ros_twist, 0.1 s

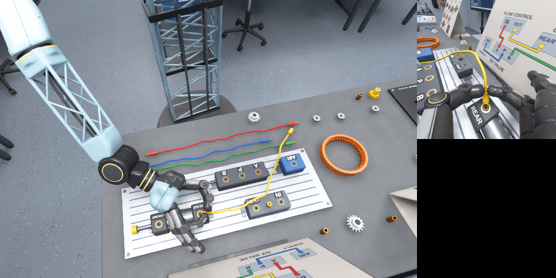R 753 -225 97, 66 64 -41, 71 -70 5, 4, tips 0 -16 158, 30 94 176, 0 11 160, -30 94 176. Base. Camera 905 -273 781, -48 18 -86, 37 93 -2

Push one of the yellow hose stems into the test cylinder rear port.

twist: {linear: {x: -0.008, y: -0.021, z: 0.000}, angular: {x: 0.00, y: 0.00, z: 0.00}}
gripper: {position: 0.000}
thumb: {thumb_x: 0.000, thumb_y: 0.000, thumb_z: 0.000}
index: {index_x: 0.000, index_y: 0.000, index_z: 0.000}
middle: {middle_x: 0.000, middle_y: 0.000, middle_z: 0.000}
ring: {ring_x: 0.000, ring_y: 0.000, ring_z: 0.000}
cmd_vel: {linear: {x: 0.000, y: 0.000}, angular: {z: 0.01}}
